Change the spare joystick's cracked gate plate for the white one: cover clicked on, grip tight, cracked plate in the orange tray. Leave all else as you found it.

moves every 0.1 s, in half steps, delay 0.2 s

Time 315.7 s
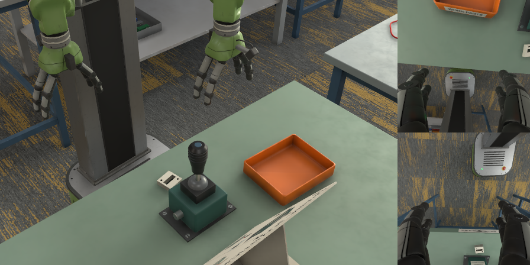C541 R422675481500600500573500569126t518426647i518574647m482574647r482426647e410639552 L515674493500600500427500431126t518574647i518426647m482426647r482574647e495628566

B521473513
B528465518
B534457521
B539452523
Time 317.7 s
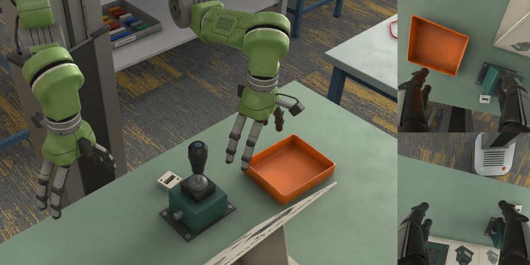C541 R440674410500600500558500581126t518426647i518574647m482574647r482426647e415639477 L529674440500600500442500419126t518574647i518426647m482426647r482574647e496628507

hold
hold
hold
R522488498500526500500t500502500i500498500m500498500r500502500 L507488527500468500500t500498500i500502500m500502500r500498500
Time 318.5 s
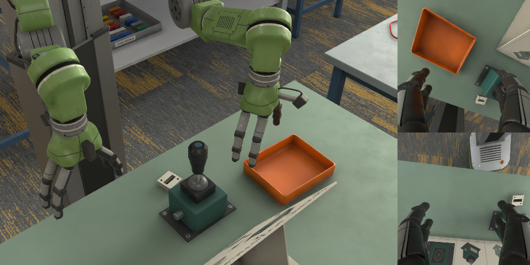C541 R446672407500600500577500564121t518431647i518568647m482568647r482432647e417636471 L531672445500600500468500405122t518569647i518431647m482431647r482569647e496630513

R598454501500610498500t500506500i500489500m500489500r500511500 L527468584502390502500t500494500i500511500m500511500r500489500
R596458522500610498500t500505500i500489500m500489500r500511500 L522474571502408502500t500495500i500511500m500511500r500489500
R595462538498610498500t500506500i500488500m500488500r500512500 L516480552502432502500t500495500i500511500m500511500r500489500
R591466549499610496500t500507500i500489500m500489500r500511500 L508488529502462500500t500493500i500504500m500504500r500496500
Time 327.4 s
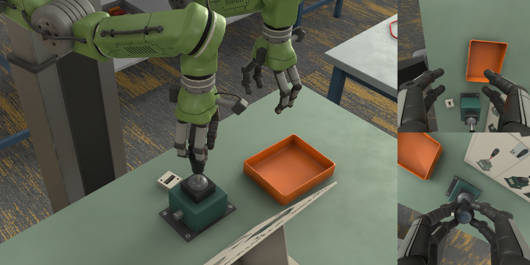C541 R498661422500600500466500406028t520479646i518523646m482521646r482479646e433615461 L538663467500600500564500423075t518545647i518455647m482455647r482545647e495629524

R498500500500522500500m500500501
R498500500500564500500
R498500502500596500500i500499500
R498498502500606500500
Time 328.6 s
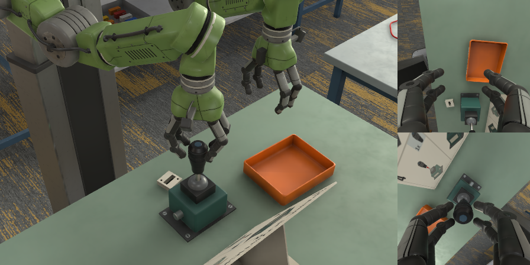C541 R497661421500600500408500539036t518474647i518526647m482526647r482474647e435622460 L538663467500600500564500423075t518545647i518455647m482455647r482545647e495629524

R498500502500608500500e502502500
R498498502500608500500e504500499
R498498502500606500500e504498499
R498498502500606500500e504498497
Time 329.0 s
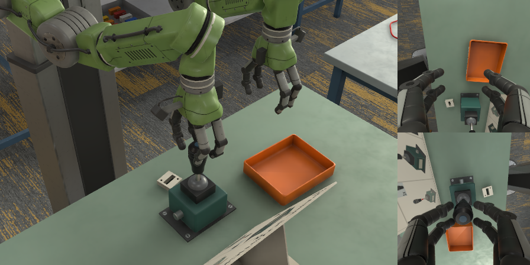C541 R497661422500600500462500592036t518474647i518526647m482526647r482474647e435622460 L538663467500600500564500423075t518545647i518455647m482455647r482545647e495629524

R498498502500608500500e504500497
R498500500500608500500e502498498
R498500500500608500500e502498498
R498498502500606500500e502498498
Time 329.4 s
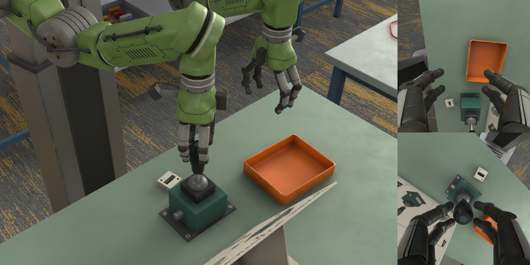C541 R497661422500600500527500596036t518474647i518526647m482526647r482474647e435622460 L538663467500600500564500423075t518545647i518455647m482455647r482545647e495629524

R498498502500606500500e504502497
R498498502500608500500e502500498
R498500502500608500500e502500498
R498500502500606500500e502500498
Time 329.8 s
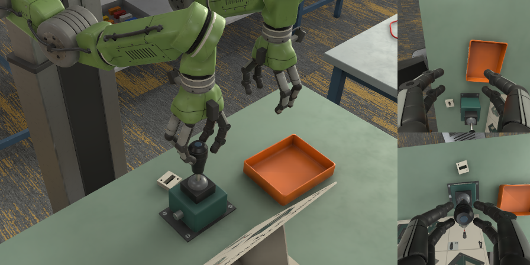C541 R497661422500600500586500551036t518474647i518526647m482526647r482474647e435622460 L538663467500600500564500423075t518545647i518455647m482455647r482545647e495629524

R498500500500606500500e502502498
R498498500500608498500e502500498
R498498502500586498500
R498498502500544500500
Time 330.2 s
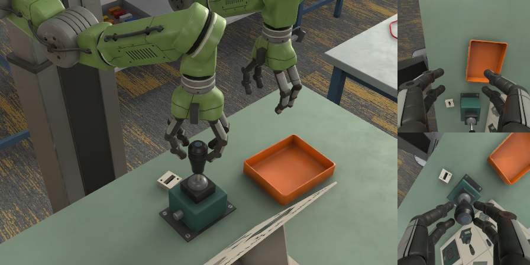C541 R497661422499600500597501477036t518474647i518526647m482526647r482474647e435622460 L538663467500600500564500423075t518545647i518455647m482455647r482545647e495629524

hold
hold
hold
hold
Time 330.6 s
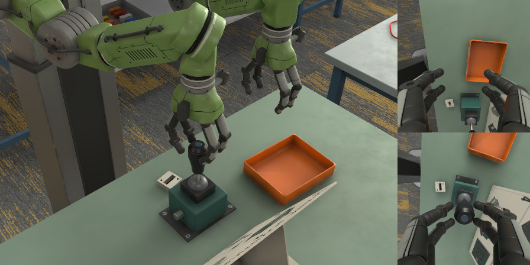C541 R497661422500600500581500441036t518474647i518526647m482526647r482474647e435622460 L538663467500600500564500423075t518545647i518455647m482455647r482545647e495629524

hold
R498500502
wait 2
R498500500
hold
Rt500503500i500497500m500496500r500503500
Rt500509500i500491500m500491500r500508500
Rt500504500i500497500m500497500r500503500
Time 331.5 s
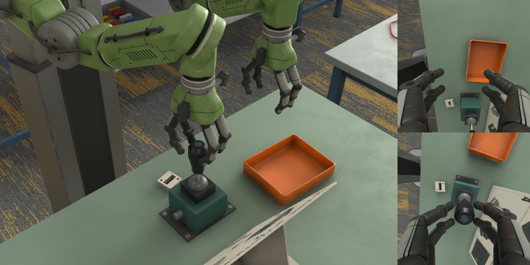C541 R497662421500600500581500442036t518474647i518526647m482526647r482474647e435623460 L538663467500600500564500423075t518545647i518455647m482455647r482545647e495629524

Rt500511496i500484495m500485495r500515495
Rt500503500i500497500m500497500r500502500
Rt500504500i500501500m500496500r500503500
R498498502t500504499i500492498m500492498r500506499
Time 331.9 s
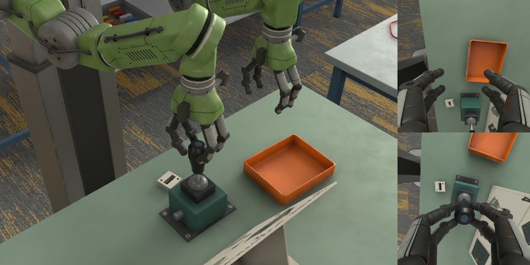C541 R497662421500600500581500442019t518483645i518518646m482518646r482484645e435623460 L538663467500600500564500423075t518545647i518455647m482455647r482545647e495629524

Rt500518491i500472486m500473486r500526487
R498498502500494500500t500529482i500457472m500458472r500540474
R498498502500458500500t500528483i500458472m500458472
R498496502500418498500i500460474m500461474r500537476
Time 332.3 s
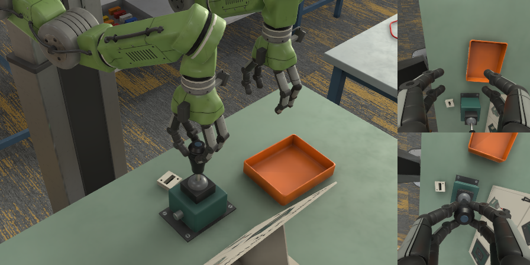C541 R497662421500600500581500442014t519486645i518516645m482515645r482486644e435623460 L538663467500600500564500423075t518545647i518455647m482455647r482545647e495629524

R497494505500396498500t499527484i500459473m500460473r500538475
R497494505500392500500r500539474
R499496504500394500500e502488500
R497496505500394500500t498524485i500460474m500461474r500538475
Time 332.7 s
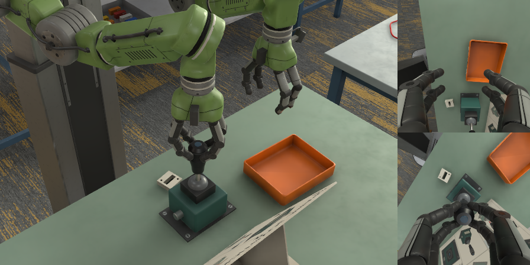C541 R498662421500600500600500495011t520488644i518515645m482514645r482487644e434621461 L538664467500600500564500423075t518545647i518455647m482455647r482545647e495629525

R496494503500392500500t498524486i500461475m500462475r500537476e504496497
R496496503500392502500e505500497
R496494503500392500500e505502497
R496496503500392500500e504498497
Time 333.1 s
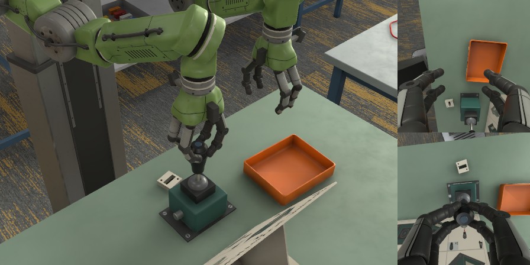C541 R498662421500600500575500566010t521488644i518515645m482514645r482487644e434619461 L538664467500600500564500423075t518545647i518455647m482455647r482545647e495629525

R496496503500394500500t498523487i500462476m500463476r500536477e504496497
R496494503500394502500e505498497
R496494503500394502500e505500497
R496496503500392500500
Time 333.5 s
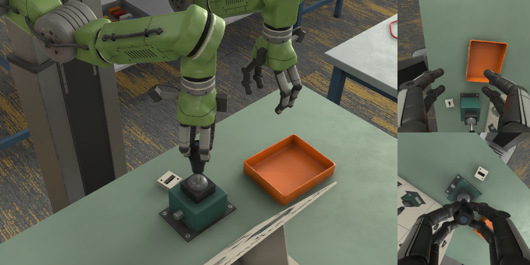C541 R498662421500600500499500600010t521488644i518515645m482514645r482486644e434619461 L538663467500600500564500423075t518545647i518455647m482455647r482545647e495629525

R496496503500392500500e502498500 Le502498498
R496496503498394500500
R496496503498394500500i500463477m500464477r500536478
R496496503500392500500
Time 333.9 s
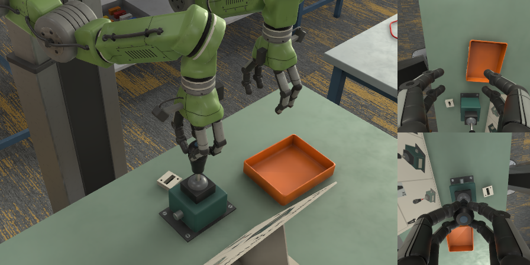C541 R498662421500600501437500578010t521488644i518514645m482514645r482486644e434619461 L538664467500600500564500423075t518545647i518455647m482455647r482545647e495629525

R496496503500392500500t498523487
R496496503500392500500r500535478
R496496503498394500500
R496496503498392500500
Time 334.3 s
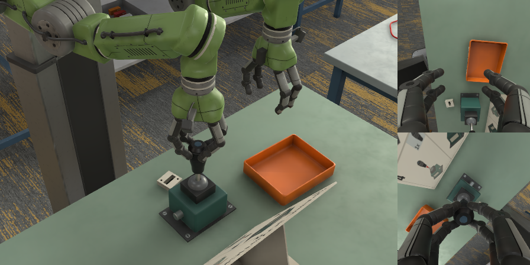C541 R498662422500600501400500502010t521488644i518514645m482514645r482486644e433615461 L538664467500600500564500423075t518545647i518455647m482455647r482545647e495629525

R496496503500392500500
R496496503500392500500
R496496503500394500500
R496496503500400498500
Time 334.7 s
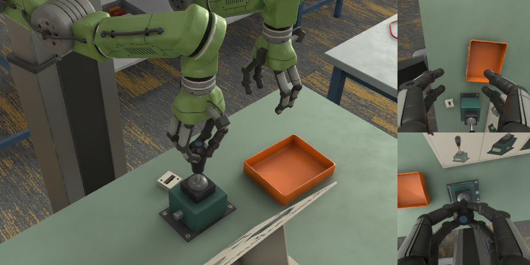C541 R497662421500600500427500432010t521488644i518514645m482514645r482486644e433615461 L538664467500600500564500423075t518545647i518455647m482455647r482545647e495629525

R498496502500436498500
R498496502500474500500
hold
hold
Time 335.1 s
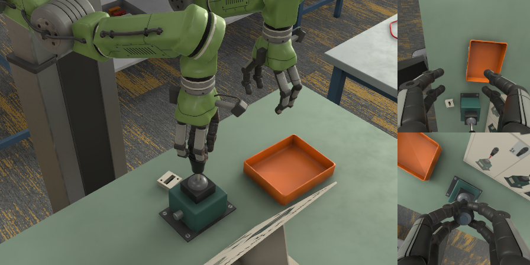C541 R497662421500600500466500406010t521488644i518515645m482514645r482486644e433615461 L538663467500600500564500423075t518545647i518455647m482455647r482545647e495629525

Rt498522488i500464478m500465478r500534479
Rt499514493i500473486m500474486r500525487
Rt499499500i500494497m500495497r500505498
Rt499487503i500509502m500510502r500490502
Rt499486503i500512502m500513502r500487502
Rt498486502i500513502m500514502r500487502
Rt498495500i500508501m500508501r500492501
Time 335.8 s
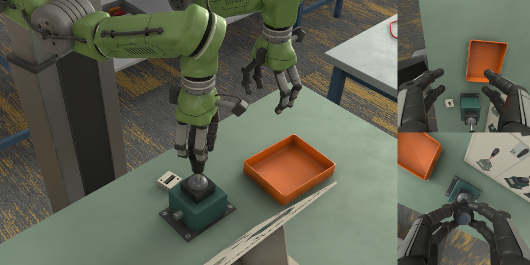C541 R497661421500600500466500406021t520481646i518518645m482518645r482482645e433615461 L538663467500600500564500423075t518545647i518455647m482455647r482545647e495629525

Rt499500500i500502500m500502500r500498500
R498498500500508500500m500499500r500501500
R498498500500542500500m500498500
R498498502500582500500i500499500
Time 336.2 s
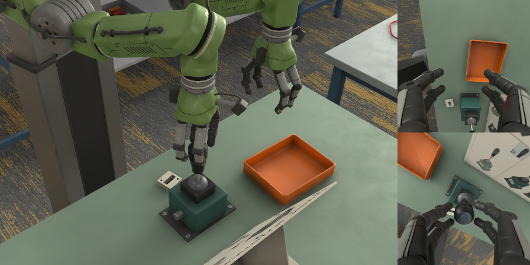C541 R497661422500600500466500406038t518473647i518527647m482528647r482473646e433615461 L538663467500600500564500423075t518545647i518455647m482455647r482545647e495629524

R498498502498602500500
R498500502498606500500
R498500502500608500500
R498498500500608500500
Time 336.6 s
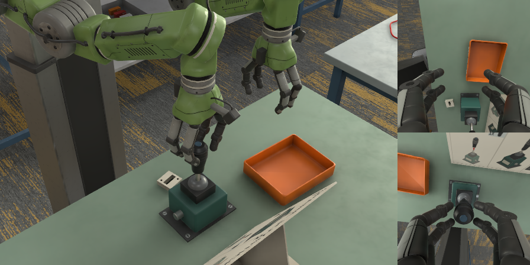C541 R497661422500600500427500432037t518474647i518527647m482526647r482474646e434617461 L538663467500600500564500423075t518545647i518455647m482455647r482545647e495629524

R498498500500606500500
R498498502500606500500e502504498
R498500502500608500500
R498498502500606500500e502500500
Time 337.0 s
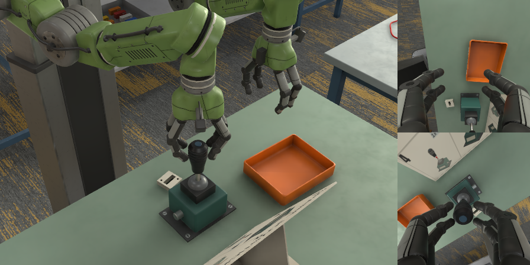C541 R497661421500600500400500502036t518474647i518526647m482526647r482474646e435622460 L538663467500600500564500423075t518545647i518455647m482455647r482545647e495629524

R498500502500606500500e502500500
R498498502500606500500e502496500
R498500502500608500500e502500500
R498498500500608500500e502498500
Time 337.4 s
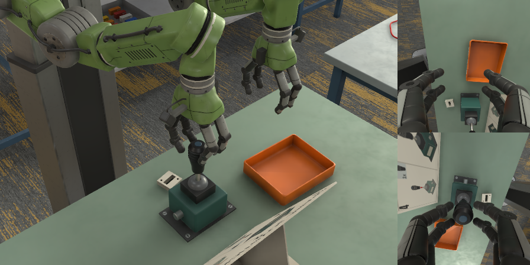C541 R497661422500600500437500577036t518474647i518526647m482526647r482474646e435622460 L538663467500600500564500423075t518545647i518455647m482455647r482545647e495628525

R498498500500608500500e504498497
R498498502500606500500e504498497
R498500502500606500500e502500500
R498500502500606500500e502500500
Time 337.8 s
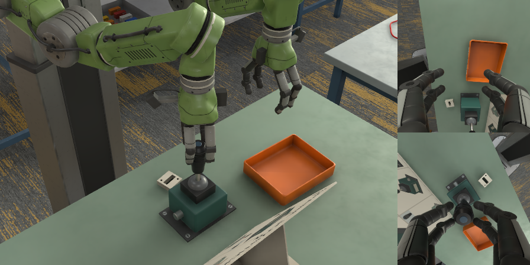C541 R497661421500600500499500600036t518474647i518526647m482526647r482474646e435622460 L538663467500600500564500423075t518545647i518455647m482455647r482545647e495628525

R498498502500608500500e504500497
R498498502500608500500e504500497
R498498500500606500500e502500498
R498500500500606500500e502500498
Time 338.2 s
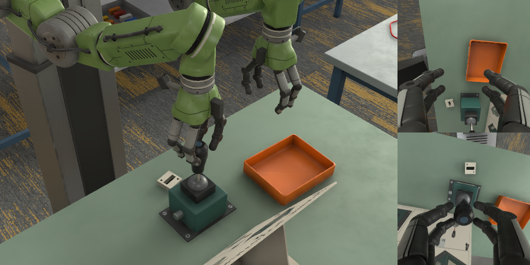C541 R497661422500600500575500566036t518474647i518526647m482526647r482474646e435622460 L538663467500600500564500423075t518545647i518455647m482455647r482545647e495628525

R498500502500608500500e502500498
R498498502500608500500e502500500
R498498502500606500500e502500500
R498498502500600500500e502500498
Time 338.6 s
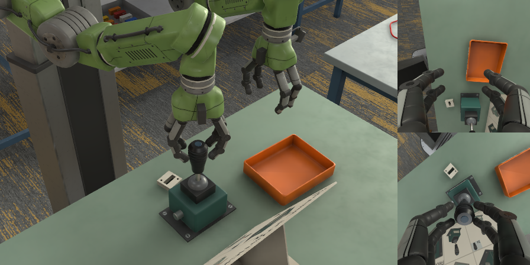C541 R497661422500600500600500505036t518474647i518526647m482526647r482474646e435622460 L538663467500600500564500423075t518545647i518455647m482455647r482545647e495628525

R498498502500564498500
R500498500500526498500
hold
R498498502500500500500
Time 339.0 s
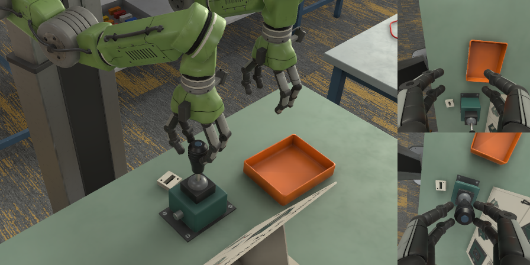C541 R497661422500600500582500443036t518474647i518526647m482526647r482474646e435622460 L538663467500600500564500423075t518545647i518455647m482455647r482545647e495628525

Rt500503500i500497500m500497500r500503500
Rt500509500i500491500m500491500r500508500
Rt500504500i500497500m500498500r500503500
Rt500510496i500485495m500485495r500515495
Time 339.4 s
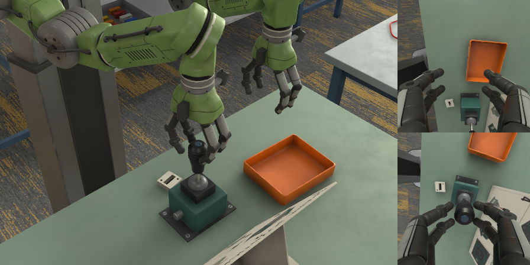C541 R497661422500600500581500441034t518476647i518525647m482525647r482475647e435622460 L538663467500600500564500423075t518545647i518455647m482455647r482545647e495628525

Rt500502500i500498500m500497500r500502500
Rt500504501m500499501r500503501
Rt500503500i500492498m500492498r500506499
Rt500518491i500472486m500472486r500526487
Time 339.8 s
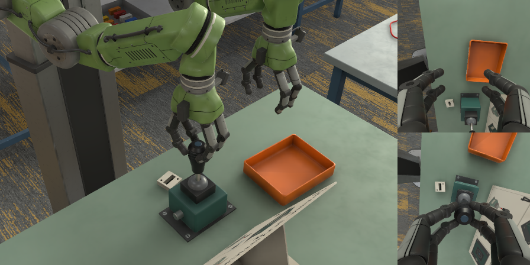C541 R497661422500600500581500442019t518483645i518518646m482518646r482484645e435622460 L538663467500600500564500423075t518545647i518455647m482455647r482545647e495628525

R498500502500492500500t500528483i500458473m500457472r500540474
R498498502500458500500t500525485i500460475m500461475r500536477
R498496502500418500500i500462477m500463477
R496496503500396500500i500462476m500464477
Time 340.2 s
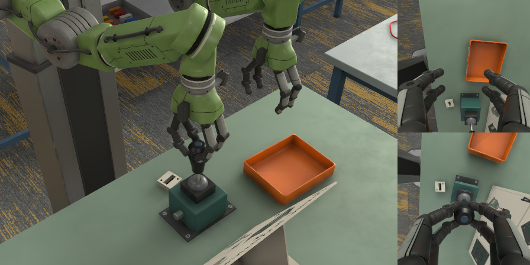C541 R497662421500600500582500443013t519487645i518516645m482515645r482486644e435622460 L538663467500600500564500423075t518545647i518455647m482455647r482545647e495628525

R497496505500392500500t498523487
R497496505500394500500r500534479e500492500
R497496505500392500500e502498498
R497496505500392500500e504500497
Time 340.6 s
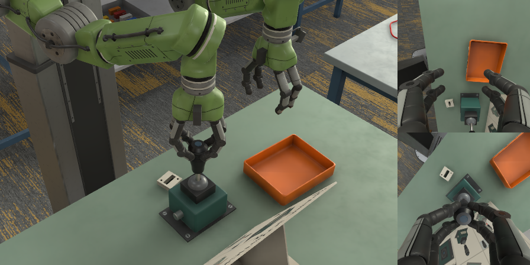C541 R498662421500600500599500514012t520488644i518515645m482513645r482487644e434619461 L538663467500600500564500423075t518545647i518455647m482455647r482545647e495628525

R497496505500392500500e504498497
R496496503500392500500t498522487i501463477m501465478e504498497
R496496503500392500500
R496496503500392500500e502494498
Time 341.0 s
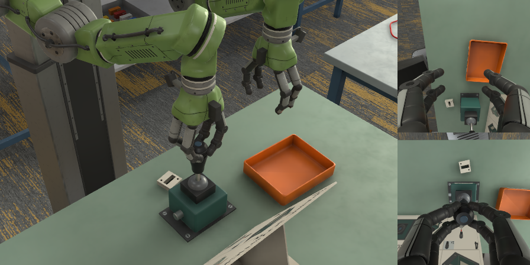C541 R498662421500600500569500572012t520488644i518515645m482513645r482487644e434619461 L538663467500600500564500423075t518545647i518455647m482455647r482545647e495628525

R495496503500392500500e504500497
R495496503500392500500e504502497
R496496503500392500500e504498497
R496496503498392500500i501462476m501465477r501534479e504498497
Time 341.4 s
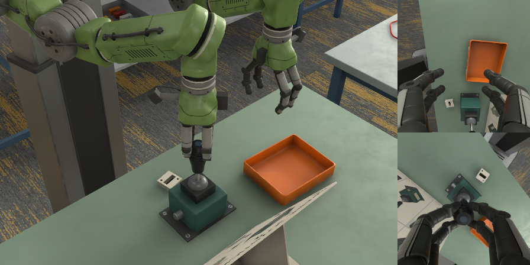C541 R498662421500600501489500599012t520487644i518515645m482513645r482486644e434619461 L538664467500600500564500423075t518545647i518455647m482455647r482545647e495629525

R496496503498392500500e504500497
R496496501500392500500e504500497
R496496501500392500500t497524486i501463476m501465477r501535479e504498497
R496496501500392500500i501462476m501465477r501535479e502498498
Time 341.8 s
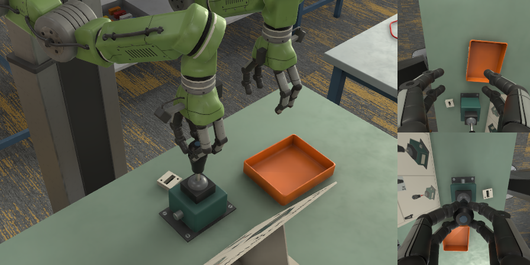C541 R498662422500600500423500564012t520487644i518515645m482513645r482486644e434619461 L538663467500600500564500423075t518545647i518455647m482455647r482545647e495629525

R496496501500394500500i501462476m501465477r501535479e502500500
R496496501500394500500i501462476m501465477r501535479e504500497
R496496503500392498500i501462476m501465477r501535480e502500500
R498496502500392498500i501462476m501465477r502534480e502498500
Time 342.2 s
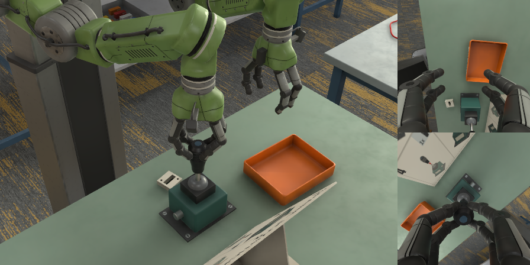C541 R498662422500600501400500503012t520487644i518515645m482513645r482486644e434619461 L538663467500600500564500423075t518545647i518455647m482455647r482545647e495629525

R498496502500392500500i502462476m502465477r502534480e502498500
R498496502498392500500i502462476m502465477r502534480
R498496502500400500500i502463476m502465477r502534480
R498496502500436500500i502462476m502465477r502534480
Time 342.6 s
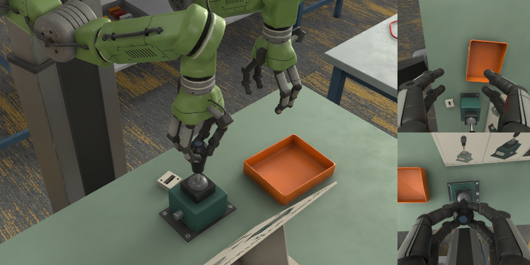C541 R497662421500600501433500425012t520487644i518515645m482513645r482486644e434618461 L538663467500600500564500423075t518545647i518455647m482455647r482545647e495629525

R498496502500474498500i502462476m502465477r502534480
Ri502462476m502465477r502534480
Ri502462476m502465477r502534480
Rt498518490i502470483m502472484r502527486
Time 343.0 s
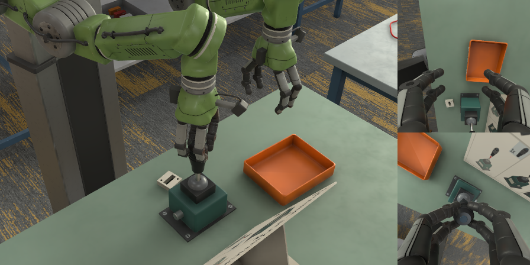C541 R497662421500600500466500406012t520487644i518515645m482513645r482486644e433617461 L538663467500600500564500423075t518545647i518455647m482455647r482545647e495629525

Rt499506498i501489496m501490496r501510497
Rt500499500i500500501m500501500r500499500
Rt500499500i500501500m500501500r500499500
Rt500499500i500501500m500501500r500499500
R498498502t499498499i500501499m500501499r500499499
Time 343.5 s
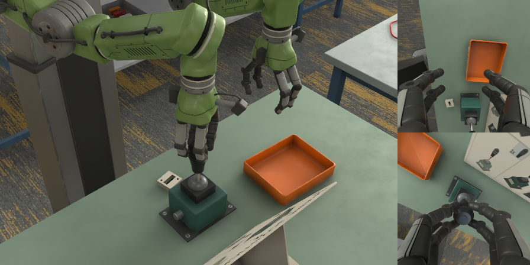C541 R497661421500600500466500406016t520485645i518517646m482515645r482484645e434617461 L538663467500600500564500423075t518545647i518455647m482455647r482545647e495629525

Rt499494500i500505500m500507500r500494500
Rt499490501i500508500m500511501r500490501
Rt498489502i500509501m500512501r500489502
Rt499494502i500505501m500506501r500494502
R498498502500506500500t499499501i500501501r500498501
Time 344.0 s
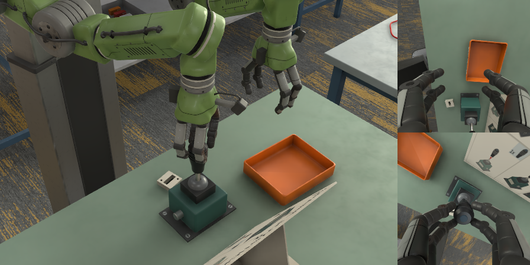C541 R497661421500600500466500406030t519477645i518523646m482522646r482478645e433616461 L538663467500600500564500423075t518545647i518455647m482455647r482545647e495629524

R498498502500542500500t500501500
R498498502500582500500
R498500502500604500500
R498500502500608500500
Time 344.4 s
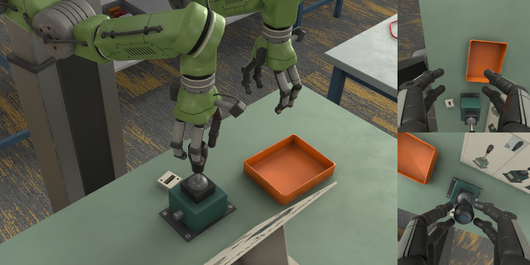C541 R497661422500600500441500419036t518474646i518526647m482527646r482474647e434618461 L538663467500600500564500423075t518545647i518455647m482455647r482545647e495629525

R498498502500606500500
R498498502500606500500e505506497
R498498502500606500500
R498500500500608500500e504500497
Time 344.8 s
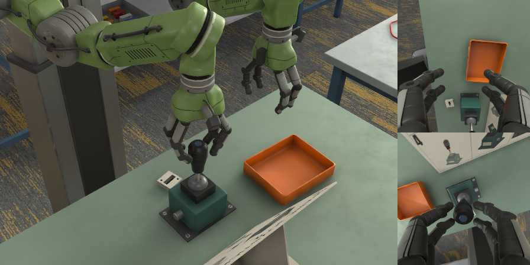C541 R497661422500600500401500483036t518474646i518526647m482527646r482474647e435622460 L538663467500600500564500423075t518545647i518455647m482455647r482545647e495629525

R498498500500608500500
R498498502500608500500e502498500
R498500502500606500500e502498500
R498500502500606500500e502494500
